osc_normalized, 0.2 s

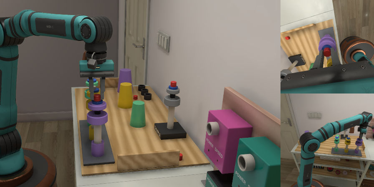R 707 -234 1065, 1 0 -100, -86 -51 -1, 23. Base. Camera 1163 -1150 1436, -29 90 -33, 95 32 4

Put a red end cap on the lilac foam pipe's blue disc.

[0.000, 0.001, -0.020, 0.000, 0.000, 0.000, 0.73, 0.000, 0.000, 0.000]
